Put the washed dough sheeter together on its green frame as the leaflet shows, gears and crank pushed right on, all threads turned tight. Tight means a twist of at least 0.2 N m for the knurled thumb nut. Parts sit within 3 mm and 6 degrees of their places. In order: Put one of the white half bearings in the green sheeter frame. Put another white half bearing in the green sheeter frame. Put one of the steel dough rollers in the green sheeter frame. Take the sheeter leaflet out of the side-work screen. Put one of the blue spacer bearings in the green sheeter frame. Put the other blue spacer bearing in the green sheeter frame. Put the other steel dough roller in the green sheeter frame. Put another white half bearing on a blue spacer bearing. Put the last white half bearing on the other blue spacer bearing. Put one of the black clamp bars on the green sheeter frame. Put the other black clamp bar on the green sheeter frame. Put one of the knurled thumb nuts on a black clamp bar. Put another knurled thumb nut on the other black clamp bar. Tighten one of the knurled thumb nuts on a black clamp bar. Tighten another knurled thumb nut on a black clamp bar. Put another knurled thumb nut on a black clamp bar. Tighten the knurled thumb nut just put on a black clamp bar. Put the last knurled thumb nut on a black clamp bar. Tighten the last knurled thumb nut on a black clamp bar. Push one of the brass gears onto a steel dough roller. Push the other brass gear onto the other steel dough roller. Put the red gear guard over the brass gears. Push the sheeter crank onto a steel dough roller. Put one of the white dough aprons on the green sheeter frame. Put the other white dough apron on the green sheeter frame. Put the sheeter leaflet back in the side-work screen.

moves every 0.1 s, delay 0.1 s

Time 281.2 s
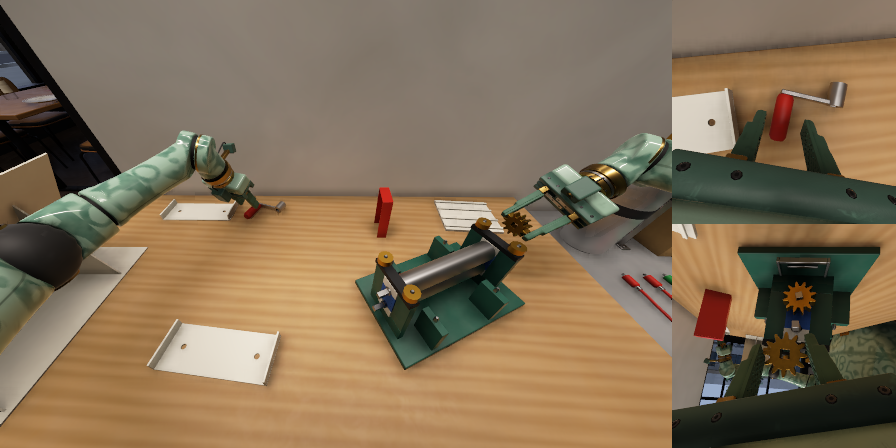C542 R593576335419555483539530413048e629536273 L439602385515591540594500465042e408556295 E501542

R500501497
hold
hold
R499503499
R498508499501500501500
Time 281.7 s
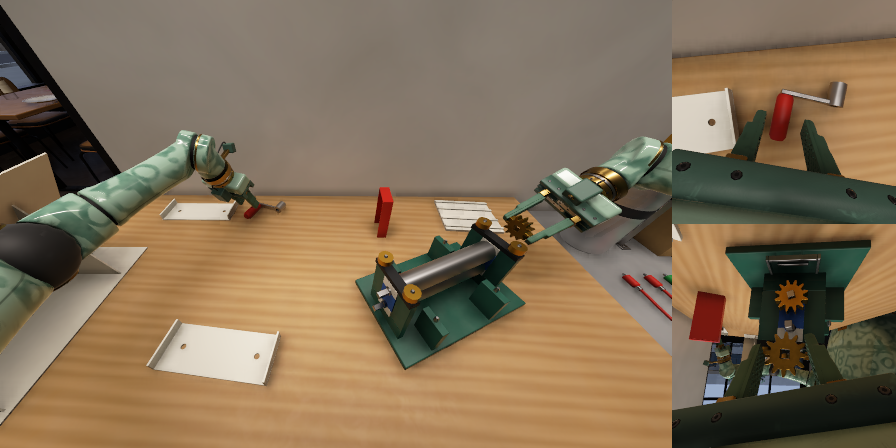C542 R593576334418554481539527412048e630536273 L439602385515591540594500465042e408556295 E501542

R497515499503500501500
R496520499504501501500
R496518498503501501500
R497513498502500501500
R497506498
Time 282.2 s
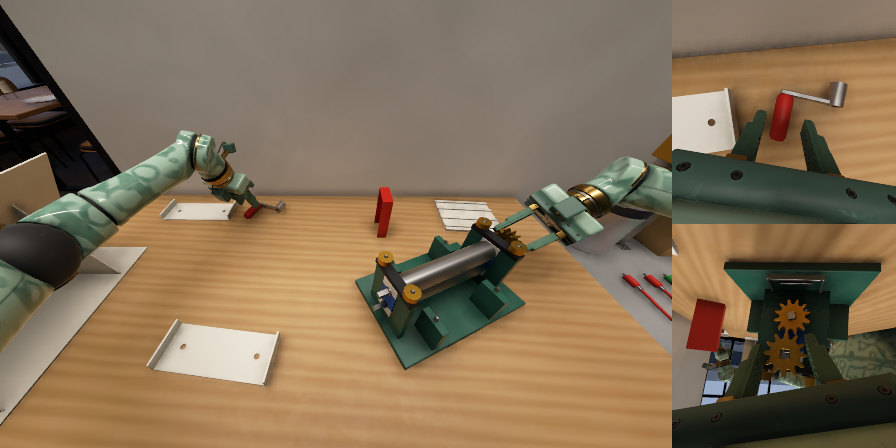C542 R591585333417554484537532413048e631540271 L439602385515591539594500465042e408556295 E501542

R496502498
R496499498
R496498498
hold
R498499499498500499500
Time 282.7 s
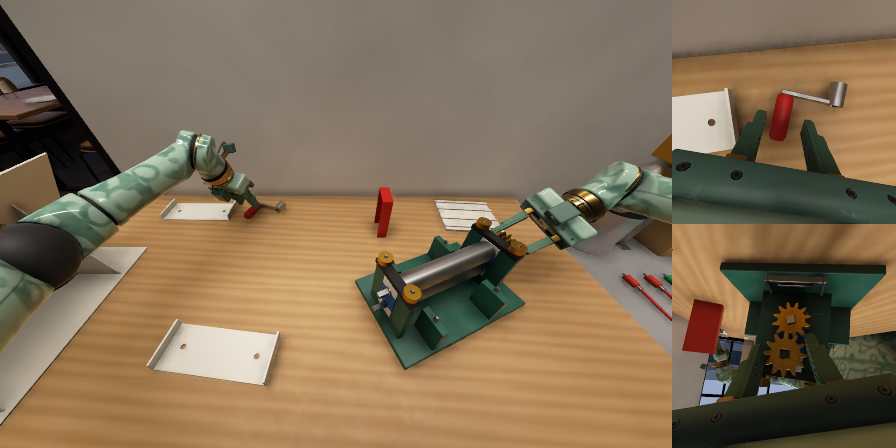C542 R589586332417554484538532413048e631540271 L439602385515591540594500465042e408556295 E501542

R499499499497500499500
R499499498496500498500
R497499498
R494499497499500500500
R493499496
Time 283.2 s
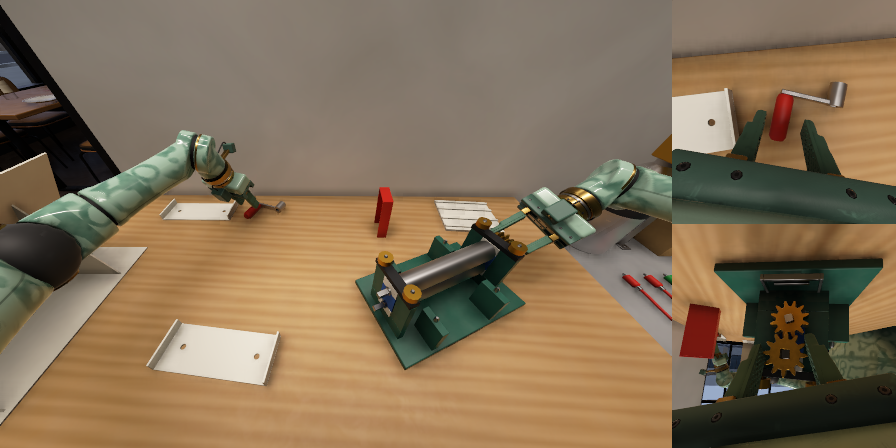C542 R588586332419555481539527412048e631540271 L439602385515591540594500465042e408556295 E501542

R493499496
R494499496
R495499497
hold
hold
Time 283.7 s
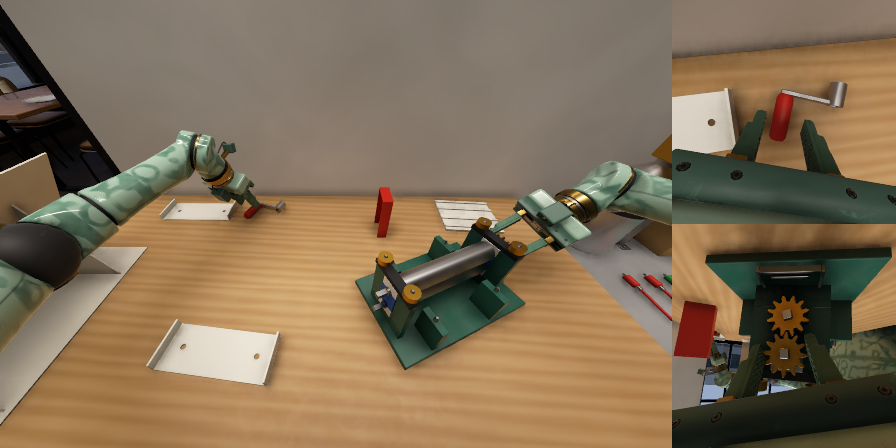C542 R585586330418555481538527412048e632540270 L439602385515591540594500465042e408556295 E501542

hold
R499499499500500500510
hold
hold
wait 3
R505496500
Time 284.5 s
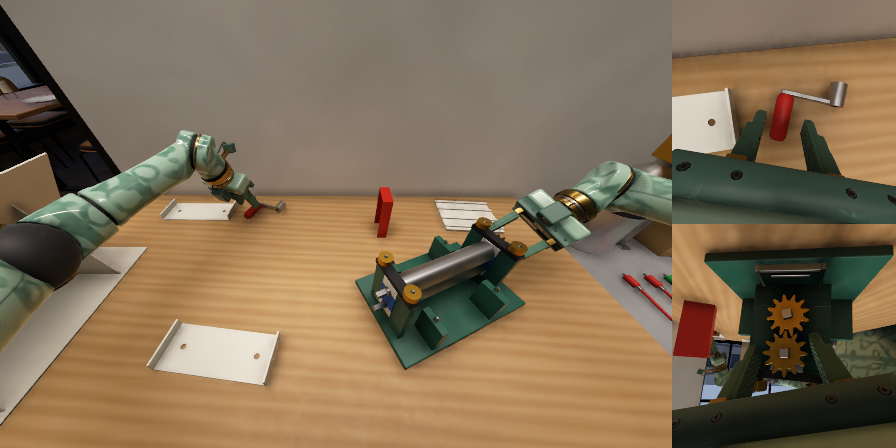C542 R585586330418555481538527412058e632540270 L439602385515591540594500465042e408556295 E501542

R513490502
R517481503
R517470504
R508462506499501498500
R494459509498502494500
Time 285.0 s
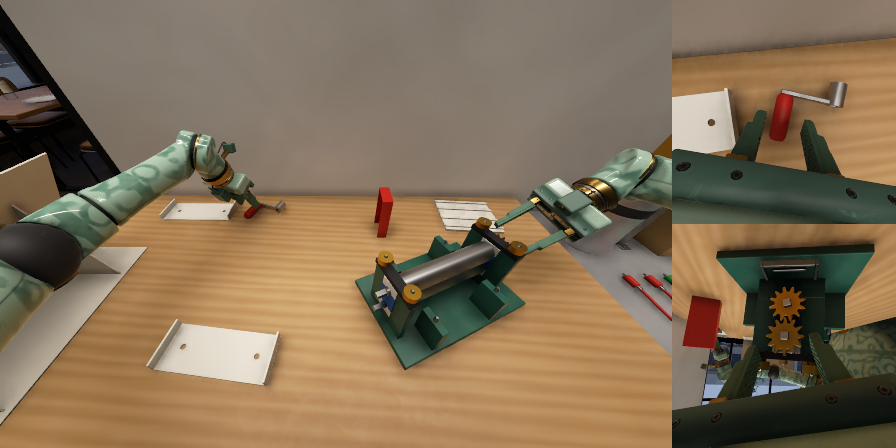C542 R590581331418555481538527412058e631537270 L439602385515591540594500465042e408556295 E501542

R476467516497504487500
R461480525497506479500e481474520
R451492532496509474524e470472530
R448499535497511473500e462473533
R447502535498512473500
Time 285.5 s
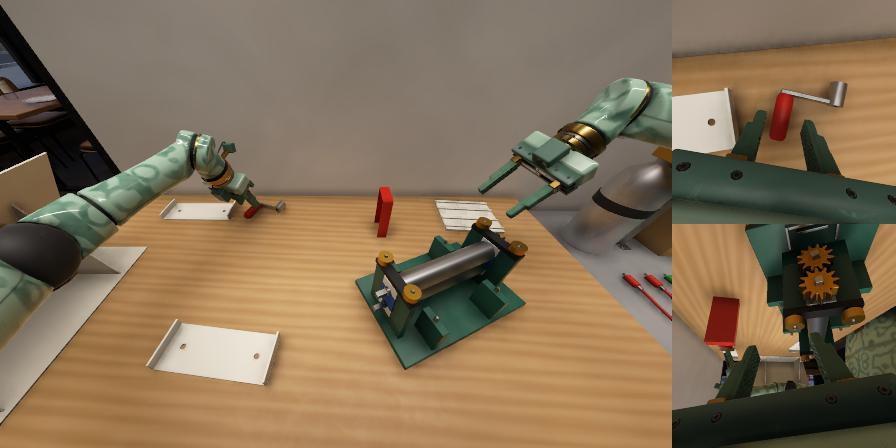C542 R577565342435575484535511407075e623525279 L439602385515591539594500465042e408556295 E501542

R448502535499513472500
R448501536501514472500
R447501537503515472500
R452502533504514475500
R459505528504511479500
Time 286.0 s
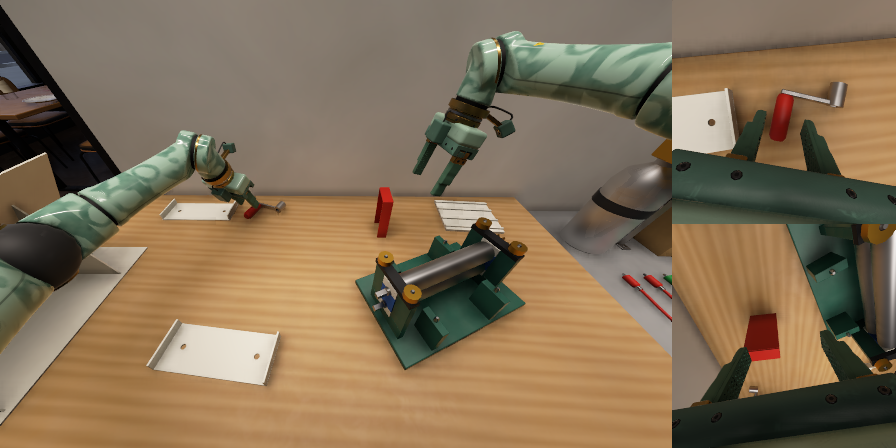C542 R549567361477597494513497401082e590515297 L439602385515591540594500465042e408556295 E501542

R472513520503508485500
R484523510502504492500
R495523503501502497500
R500513501
R500503500501500500500
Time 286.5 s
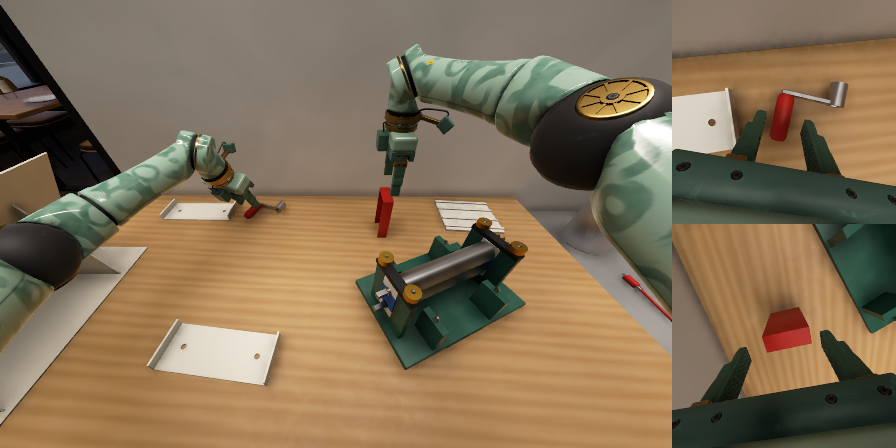C542 R536575369500600498500498400082e564521303 L439602385515591539594500465042e408556295 E501542

hold
hold
hold
R499506498
R497513496500499501500
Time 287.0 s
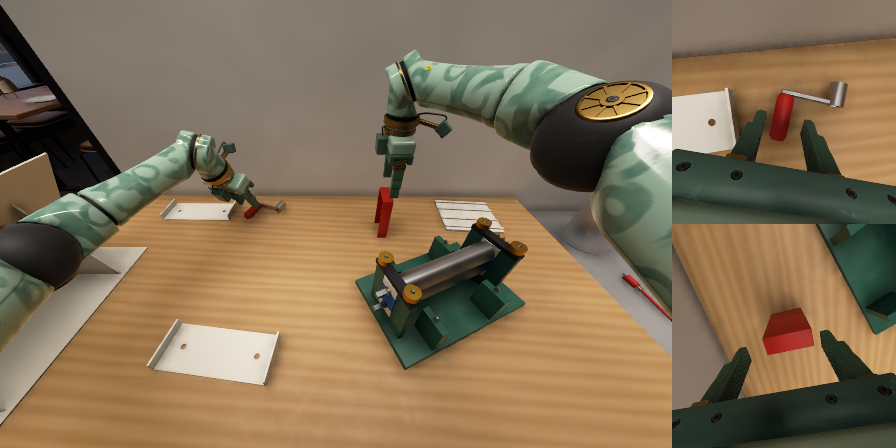C542 R536576369500600499500499400082e564521303 L439602385515591540594500465042e408556295 E501542

R497518496
R499519497
R500517499
R499514499
R499508499
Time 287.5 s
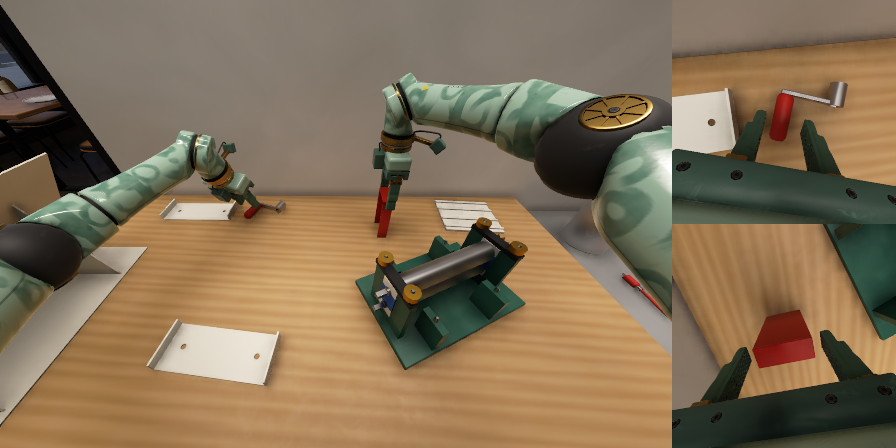C542 R535585368499600499501499400082e567524303 L439602385515591540594500465042e408556295 E501542

hold
hold
R500499499500500500476
R500500499
hold
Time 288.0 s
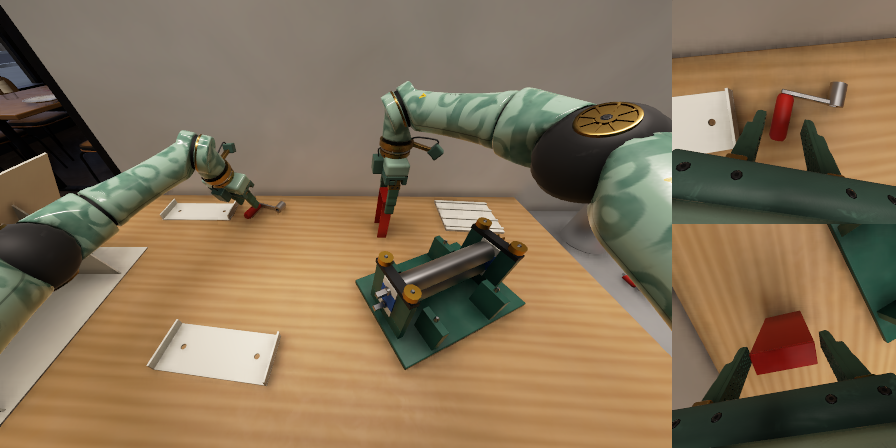C542 R535587368499600499501499400080e567525304 L439602385515591540594500465042e408556295 E501542

hold
R500500500500500500493
R500500500500500500504
hold
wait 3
R502491499
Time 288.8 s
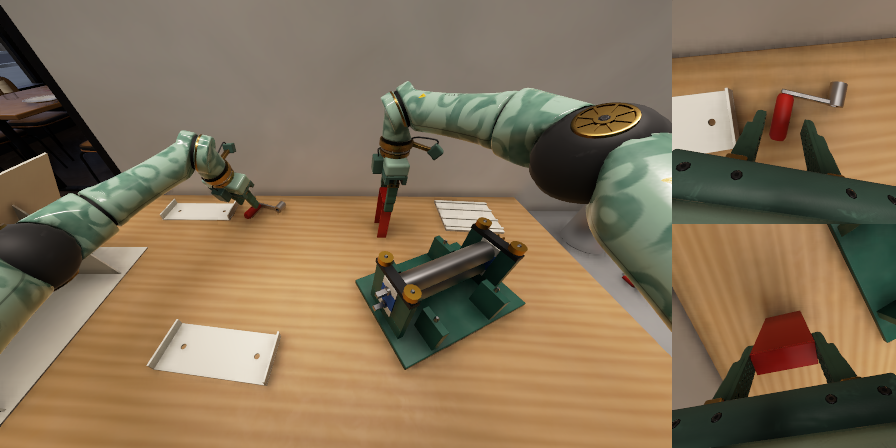C542 R535587368499600499501499400064e567525304 L439602385515591540594500465042e408556295 E501542

R505482499
R518474498501498499500
R533473497500497498500
R551481496500495498500
R562493494500494497500
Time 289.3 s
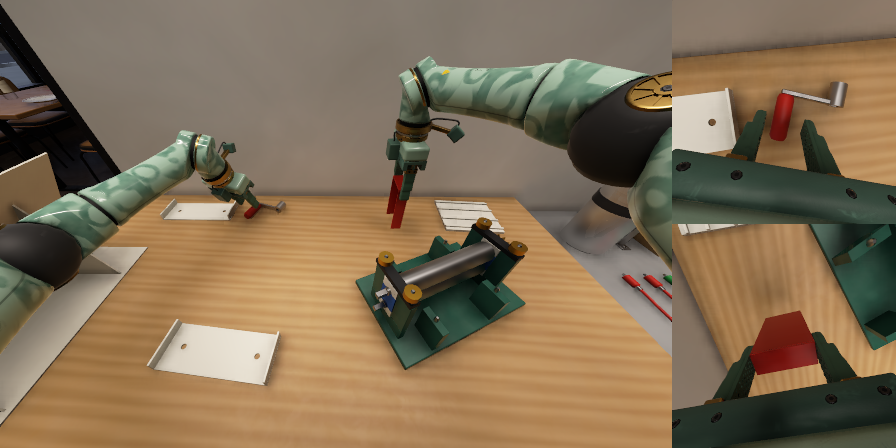C542 R545577368501600500504500400064e573519302 L439602385515591540594500465042e408556295 E501542

R567499490500493497500
R565499483499492498500
R561499475499491499500
R558499467499490499500e555496470
R550500459499489501500
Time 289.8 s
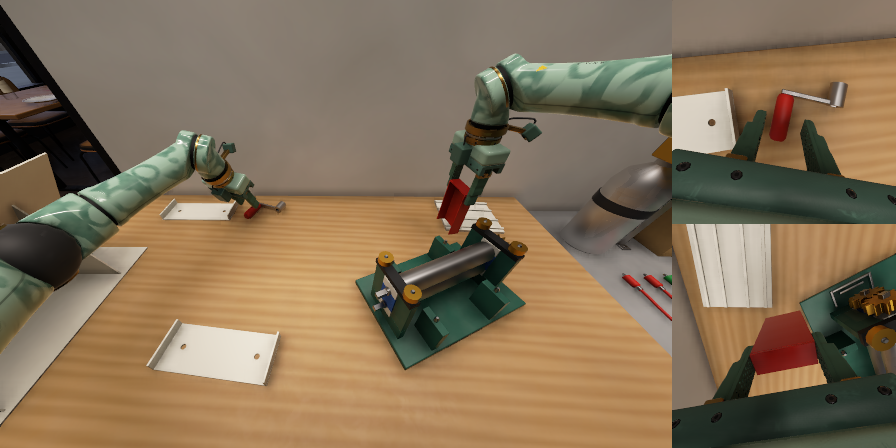C542 R575576362504600501517500401064e598514293 L439602385515591539594500465042e408556295 E501542

R541500453499488503500e555505458
R530500450499488504500e549507455
R520500453499489504500e539509459
R507502466499492503500e523506473
R497504481
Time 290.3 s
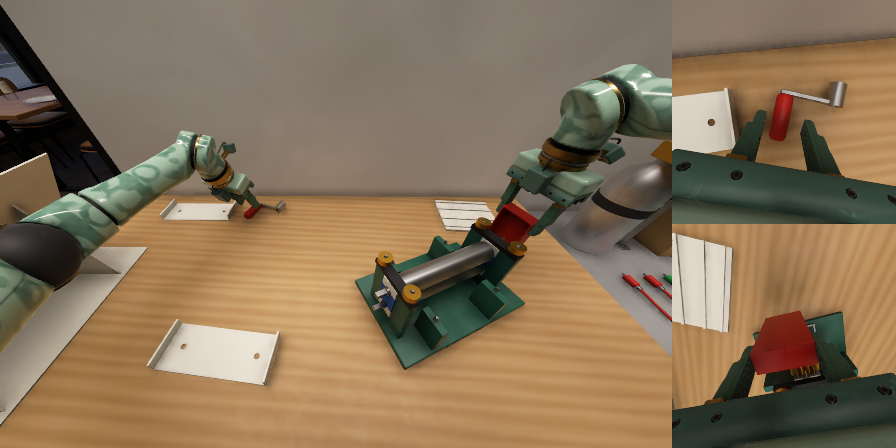C542 R596576337499600502539502408064e626516272 L439602385515591540594500465042e408556295 E501542

R494503492
hold
hold
hold
R497500498500499500500
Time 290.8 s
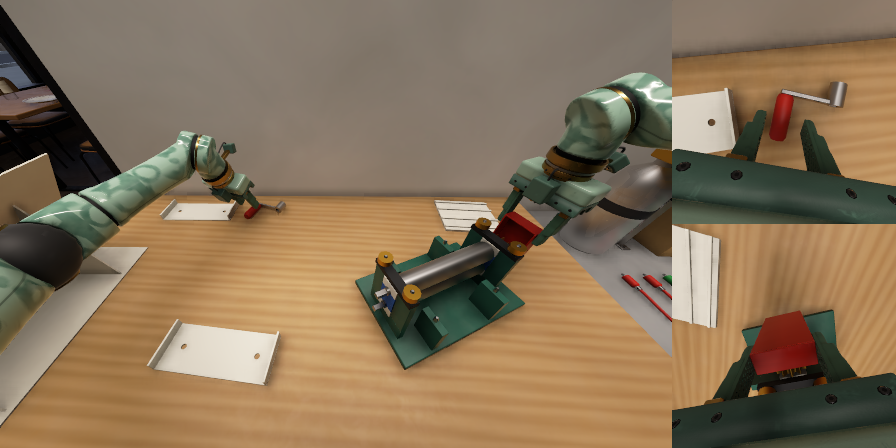C542 R595578334498600501540502408064e628518268 L439602385515591540594500465042e408556295 E501542

R493501496
R488503494
R485503494499500501500
R486503494
R490502495
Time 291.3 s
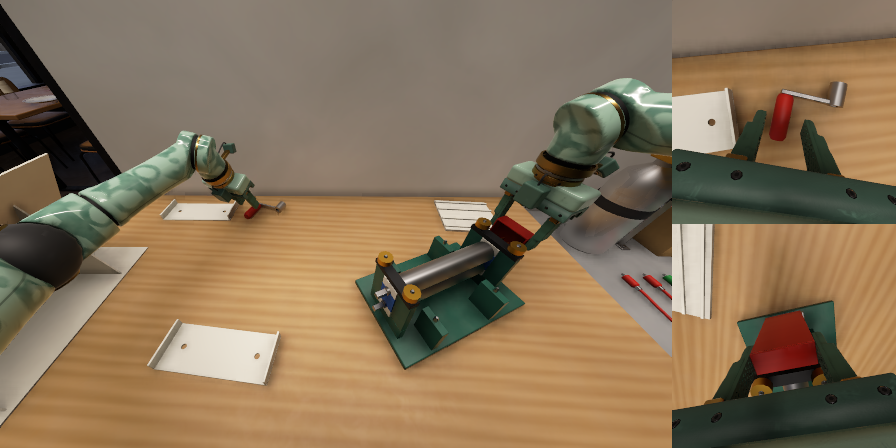C542 R590579332498600500541501409064e628518269 L439602385515591540594500465042e408556295 E501542

R495501497
hold
hold
hold
R499500499500500498500
R498501499501500497500
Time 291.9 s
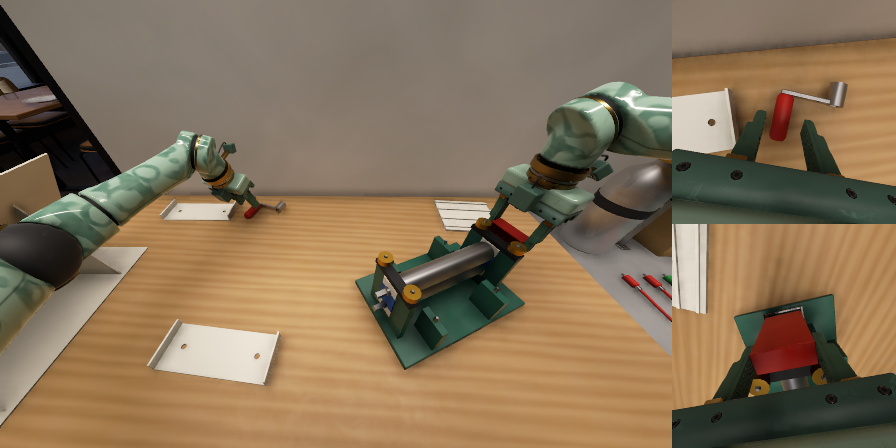C542 R588580331498600500541501409064e628518269 L439602385515591540594500465042e408556295 E501542

R498503499501500497500
R500504499
R500504499
R500504499
R501506499
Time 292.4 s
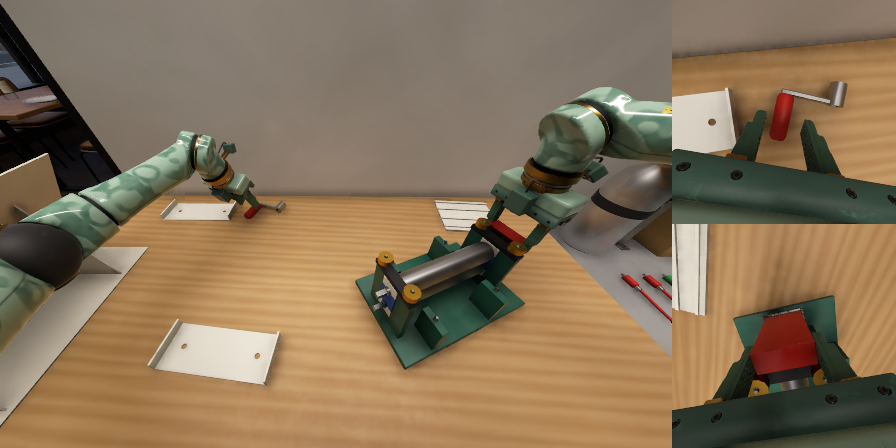C542 R588581331501600501541500409064e627518270 L439602385515591540594500465042e408556295 E501542

R501508499
hold
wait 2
R501502500
R501497500
R501495499
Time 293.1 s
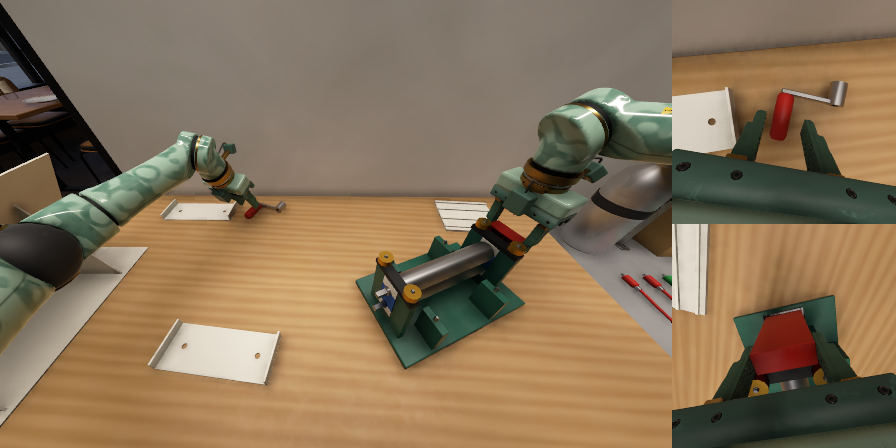C542 R588581331501600501541501409064e627518271 L439602385515591540594500465042e408556295 E501542

R501495499
R500497499
hold
hold
hold
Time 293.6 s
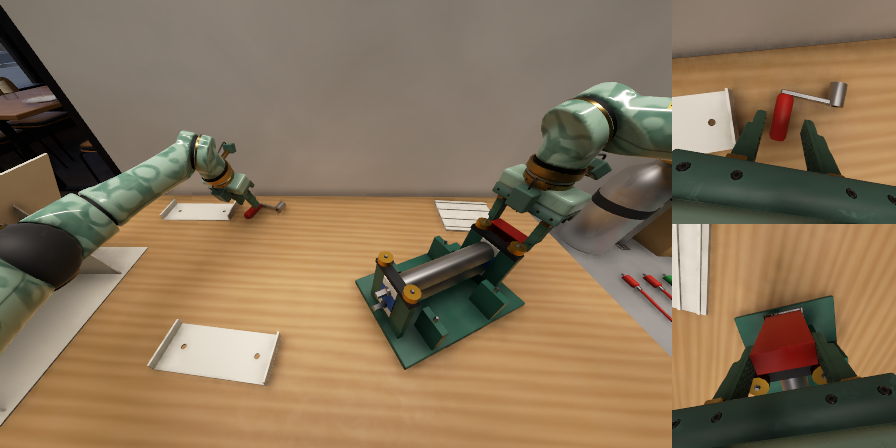C542 R588580331501600501541500409064e627517270 L439602385515591540594500465042e408556295 E501542

R500500499500501502500
R499502499499501503500
R500503499
R500504499
R500504499
R500505499
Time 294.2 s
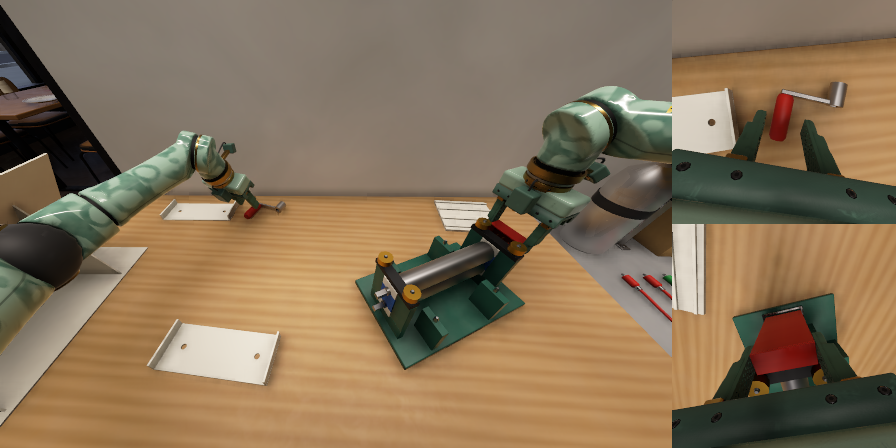C542 R588581331499600500540500408064e628519270 L439602385515591540594500465042e408556295 E501542

R500507500
R500508500
hold
hold
R501502500
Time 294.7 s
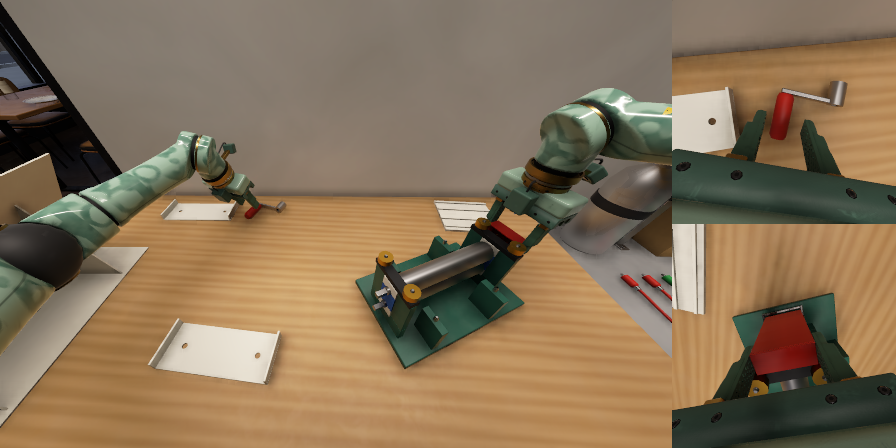C542 R588581331499600500540501408064e628519271 L439602385515591540594500465042e409556295 E501542

R501497500
R501496500
R500495499
hold
hold
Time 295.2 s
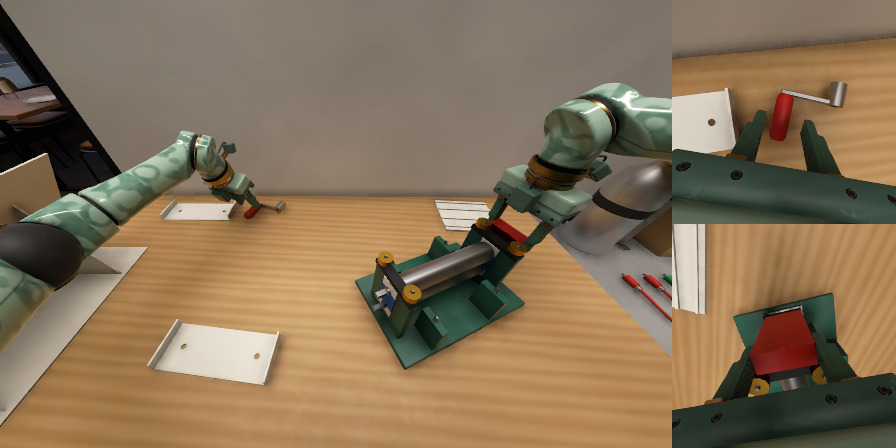C542 R588580331498600500540501408064e628518270 L439602385515591540594500465042e408556295 E501542

hold
R500501499501499500500
R499502499501499499500
R499503499
R500504500
R500505500
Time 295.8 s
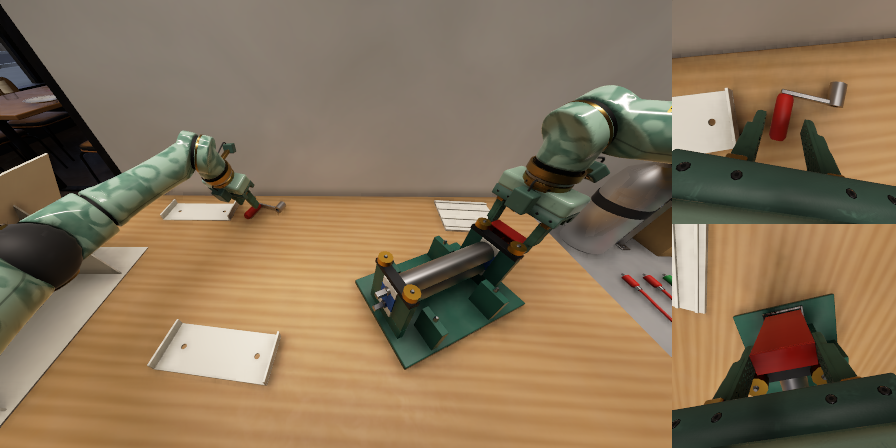C542 R587581330499600501541501409064e628519270 L439602385515591540594500465042e408556295 E501542

R500505500
R500503499
R500502499
R500501499
hold
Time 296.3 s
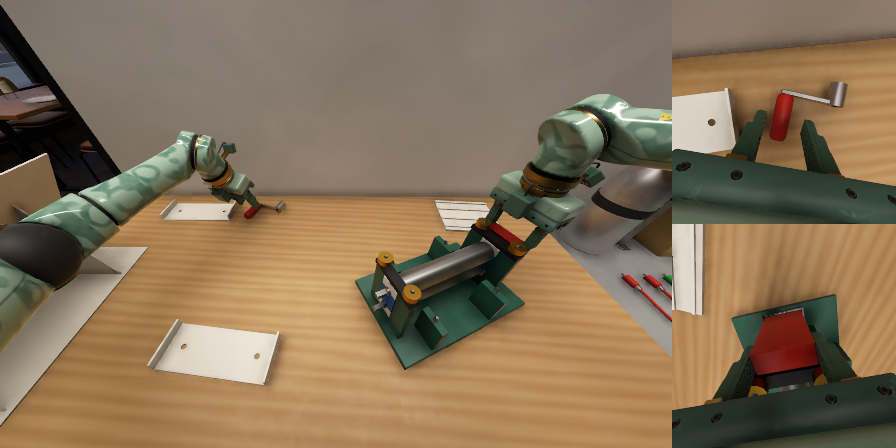C542 R587583331499600501541501409064e628520270 L439602385515591540594500465042e408556295 E501542

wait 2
Le498493501
Le496486501
Le496483501
L500498500e497483501
Le499483501
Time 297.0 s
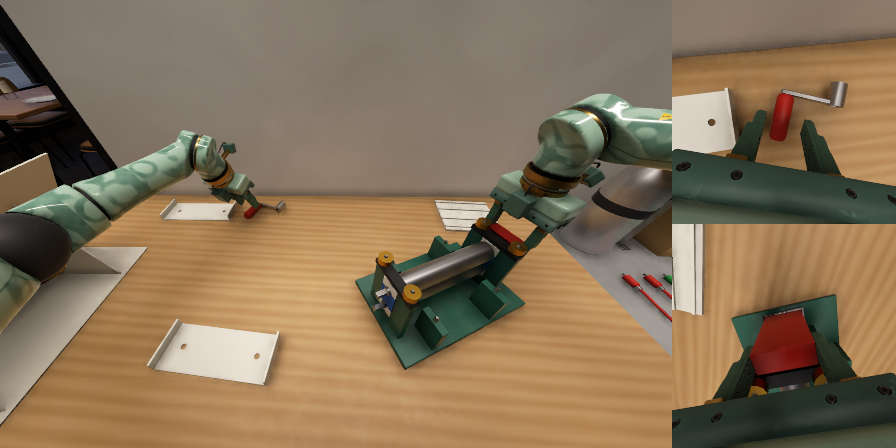C542 R587583330499600501541501409064e628519270 L439602385515591540594500465042e407551295 E501542

hold
Le500493500
L500500499
hold
hold
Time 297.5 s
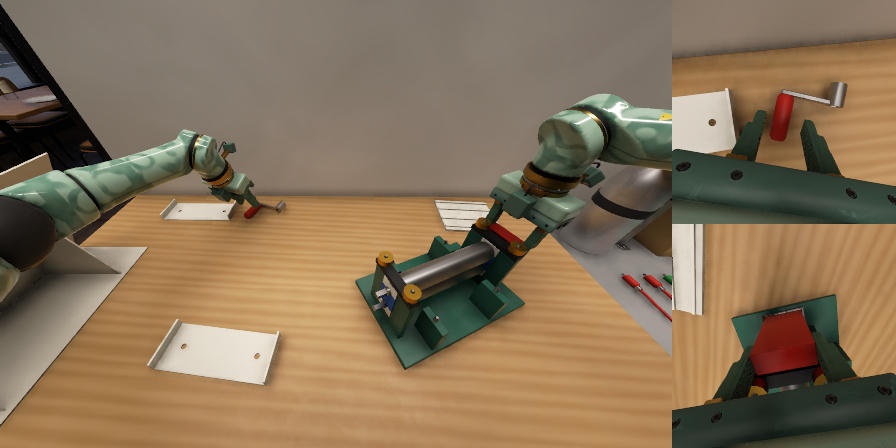C542 R588583331499600501541501409064e628519270 L439602385515591539594500465042e407546295 E501542

R500501499500500500510
hold
hold
hold
hold
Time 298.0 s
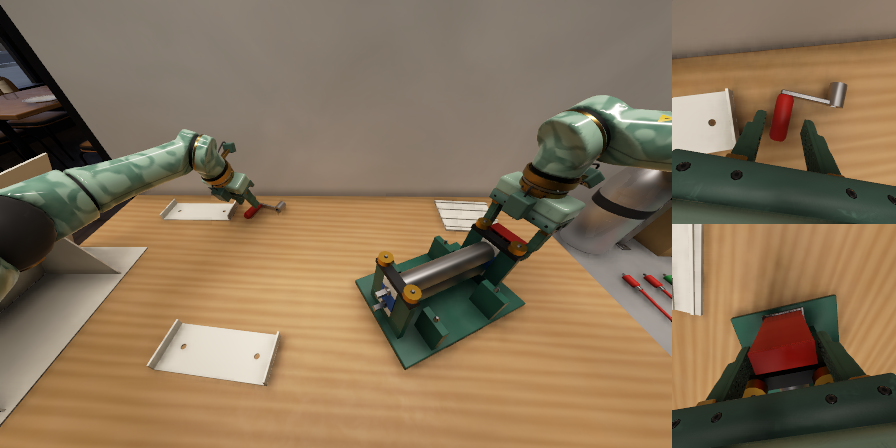C542 R587584330499600500541501409074e628520270 L439602385515591539594500465042e407546295 E501542

hold
R500497500
R500490500
R500482500
R500474499
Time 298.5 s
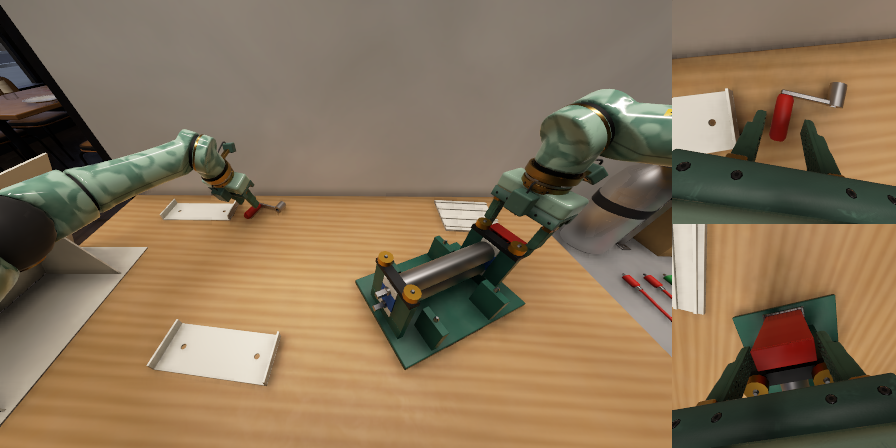C542 R587581330499600501541501409074e628519270 L439602385515591539594500465042e407546295 E501542

R500471499
R500480499
R500492500
R500498500
hold
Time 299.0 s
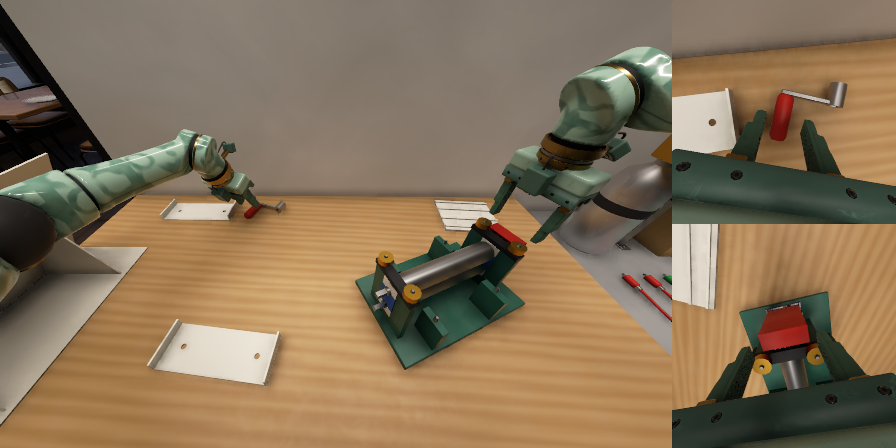C542 R588571330499600501541501409074e627515269 L439602385515591539594500465042e407546295 E501542

hold
L500500500
L500506501
L500513502501501501500
L501516505
L502516506
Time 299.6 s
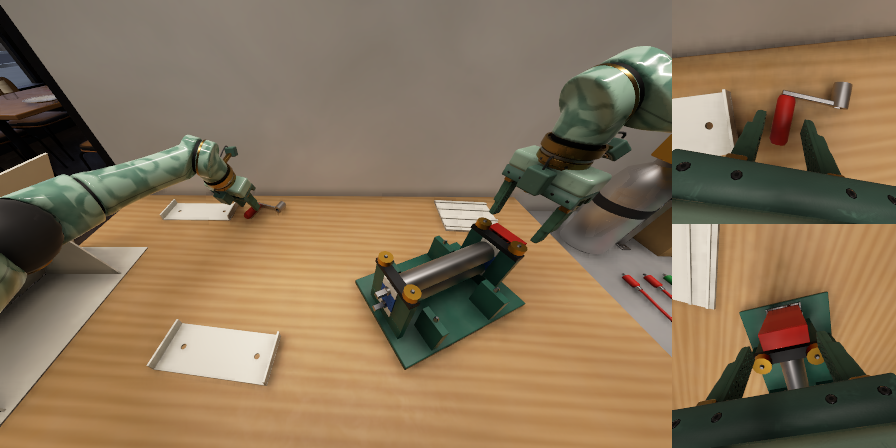C542 R587571330499600501541501409074e627515269 L439605386515591540594500465042e408548296 E501542

L502513506
L502509504
hold
hold
hold
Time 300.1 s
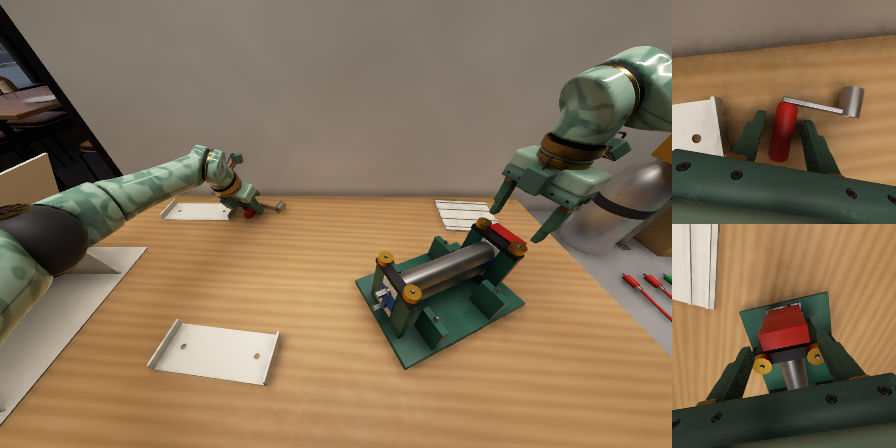C542 R587571330499600501541501409074e627515269 L440611388515591540593501464042e412551297 E501542

L500499499500500500473
hold
hold
L500500500
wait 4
L502488496
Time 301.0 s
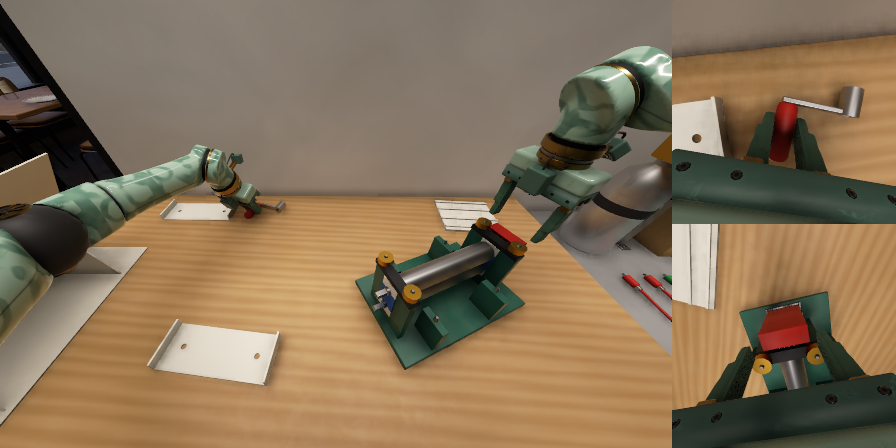C542 R588571330499600501541501409074e627515269 L440611388515591540593501464023e412551298 E501542

L506478490500502500500
L516478477500507500500
L526485463499510500500
L533488452498513500500
L538487445498515500500
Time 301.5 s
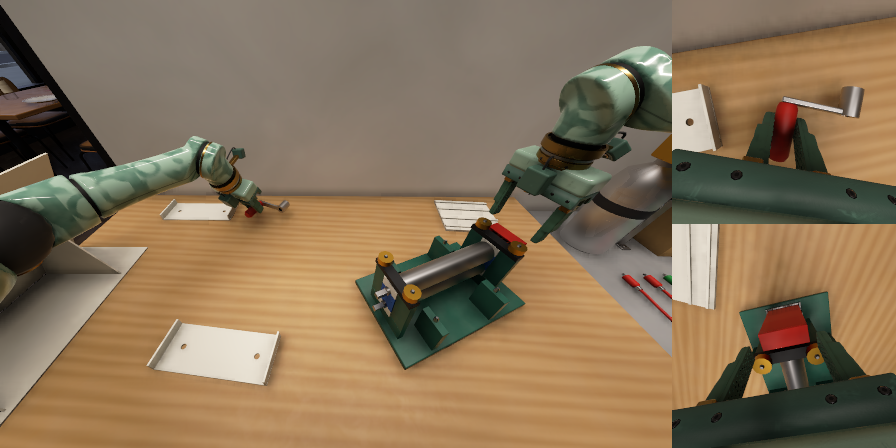C542 R588571330499600500541501409074e627515269 L446603379517591539590501457023e404547294 E501542

L540487442498516500500e483503488
Re499496499 L540488442498516500500e489513491
L540488443499516500500e494516494
L540487443499516500500e498515497
L540487442499516499500e503515500
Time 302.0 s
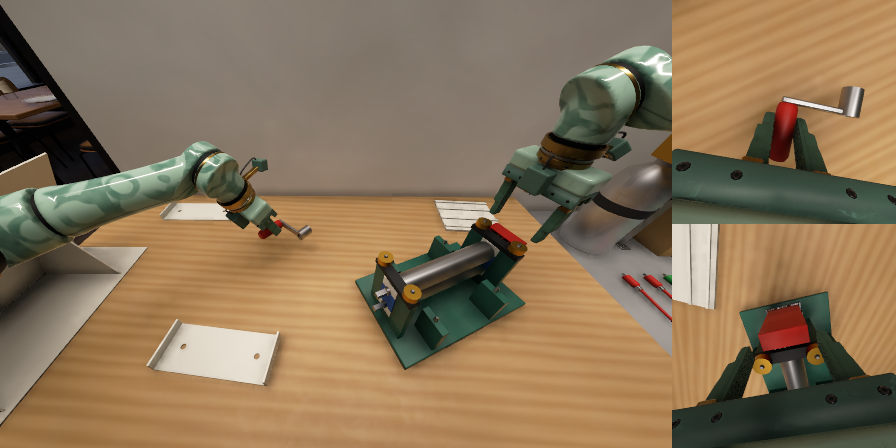C542 R587571330499600501541501409074e627514269 L465598353525591532577501436023e397549288 E501542

L541487442500517499500e508516503
L541487443500517499500e515517507
L540488444500516499500e519518509
L537488447500515498500e522517510
L534489453500513498500e525516511
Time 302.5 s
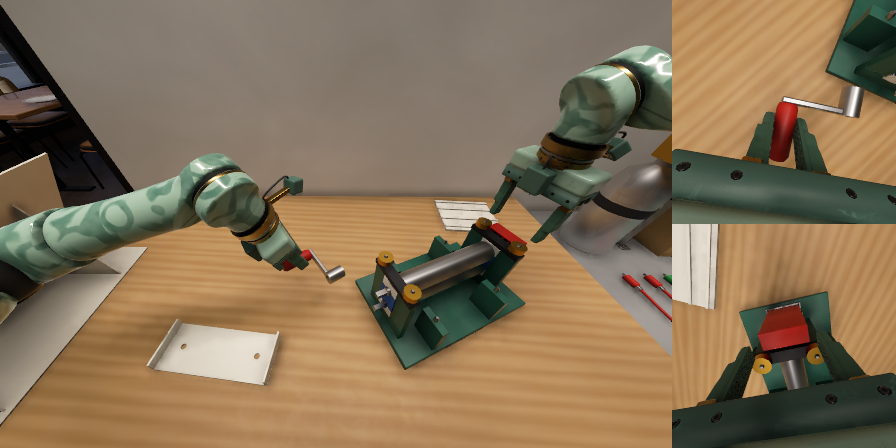C542 R587571330499600500541501409074e627514269 L489591321535591523553501415023e402557290 E501542

L528492468500509499500e524512511
L521496484500505499500e520507509
L512498495e511503505
Le504501501
hold
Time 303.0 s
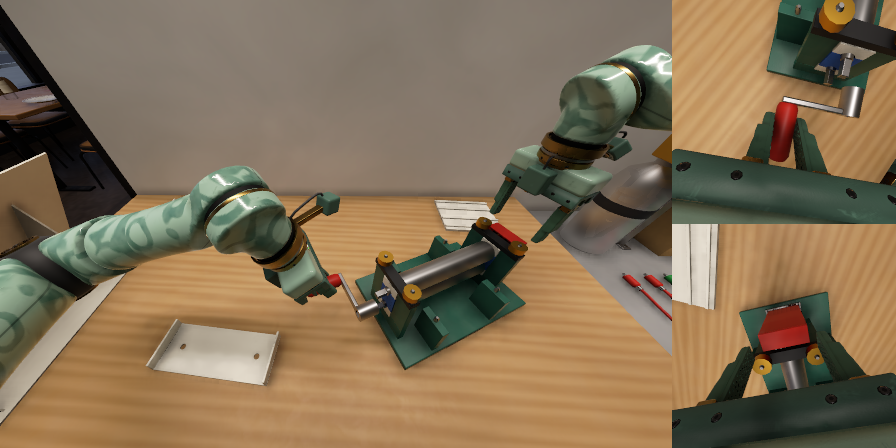C542 R587571330499600500541501409074e626514268 L501587307539590518540501409023e412562295 E501542

hold
L499497505502501502500
L499495511505501504500
L499494511505501503500
L500496506503501502500
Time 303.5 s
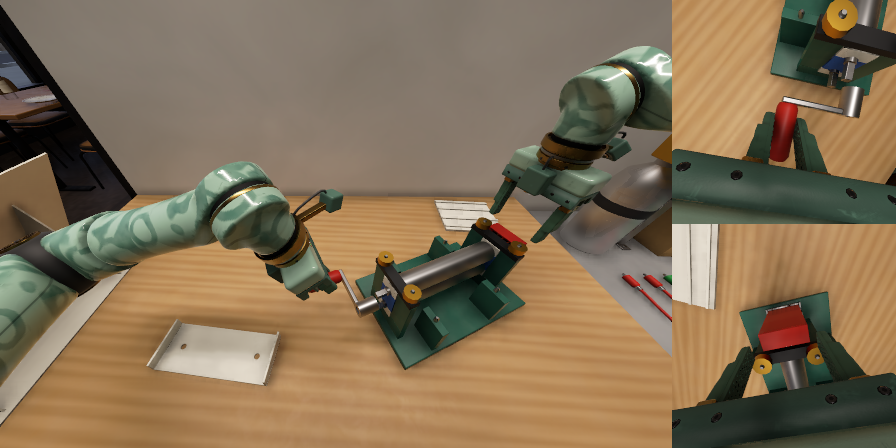C542 R587571330499600501541501409074e627514269 L501586309537591521540505408023e413560296 E501542

L502498503501500501500
L503499502
L503499501
hold
L501498500
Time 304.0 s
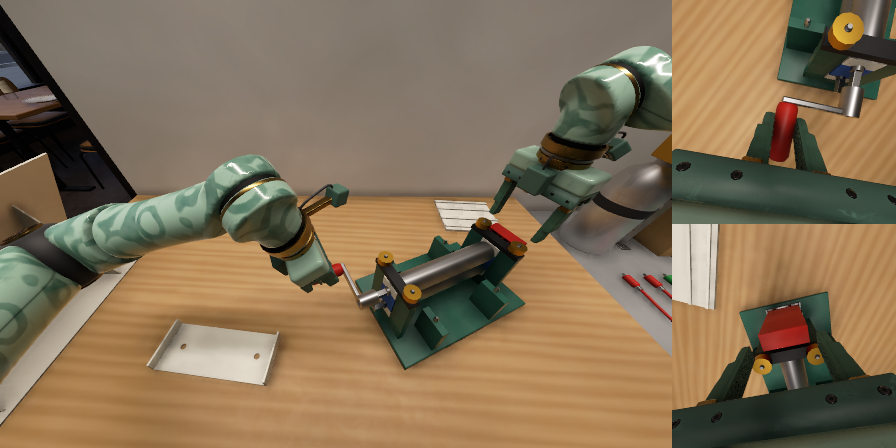C542 R587571330499600501541501409074e626514269 L502586312535591523539508408023e414558297 E501542

hold
L501499499
L501500499
L501500499
L501500500
